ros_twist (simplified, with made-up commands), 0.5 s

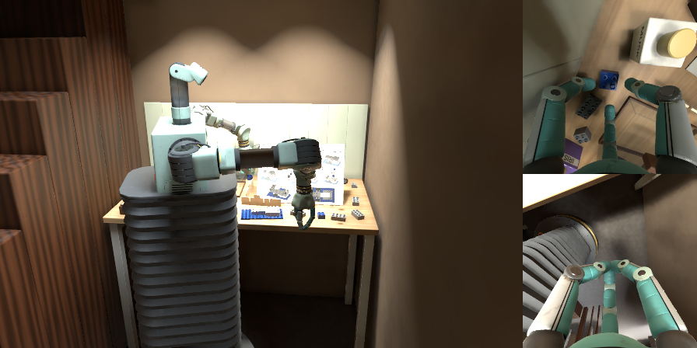R 467 9 60, 0 0 -100, 49 -87 0, 0, tips 0 -7 146, 5 5 147, -8 5 147. L 318 724 52, 12 2 -99, 68 -73 7, 49, tips 0 33 147, 28 -16 147, -28 -16 147. Base. Camera 123 -1398 810, 12 93 -34, 99 -13 -1

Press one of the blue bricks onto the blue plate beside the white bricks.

right_twist: {linear: {x: 0.000, y: 0.000, z: 0.000}, angular: {x: 0.00, y: 0.00, z: 0.00}}
right_gripper: {position: 0.000}
right_thumb: {thumb_x: 0.000, thumb_y: 0.000, thumb_z: 0.000}
right_index: {index_x: 0.000, index_y: 0.000, index_z: 0.000}
right_middle: {middle_x: 0.000, middle_y: 0.000, middle_z: 0.000}
left_twist: {linear: {x: -0.003, y: 0.001, z: -0.044}, angular: {x: 0.01, y: 0.00, z: 0.01}}
left_gripper: {position: 0.050}
left_thumb: {thumb_x: 0.000, thumb_y: 0.000, thumb_z: 0.000}
left_index: {index_x: 0.000, index_y: 0.000, index_z: 0.000}
left_middle: {middle_x: 0.000, middle_y: 0.000, middle_z: 0.000}
cmd_vel: {linear: {x: 0.000, y: 0.000}, angular: {z: 0.000}}
